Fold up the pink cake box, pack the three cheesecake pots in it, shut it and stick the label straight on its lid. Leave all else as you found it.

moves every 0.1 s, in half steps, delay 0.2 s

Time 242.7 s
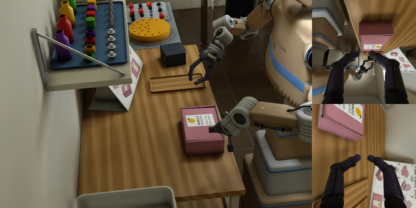C536 R526777663441560446431428495016t500484646i500516647e597756742 L546769565496571571400500494022t500520646i500481646e599705493

hold
L502498502
hold
hold
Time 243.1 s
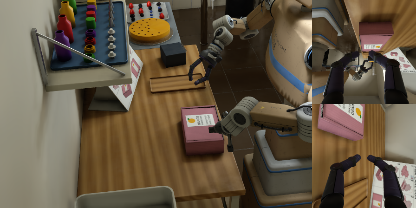C536 R526777663441560446431428495016t500484646i500516647e597756742 L546769565496571571400500494022t500520646i500481646e599705493

hold
hold
hold
hold
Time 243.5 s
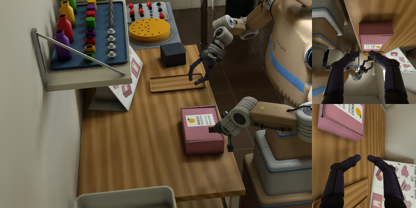C536 R526777663441560446431428495016t500484646i500516647e597756742 L546769565496571571400500493022t500520646i500481646e599705493

done
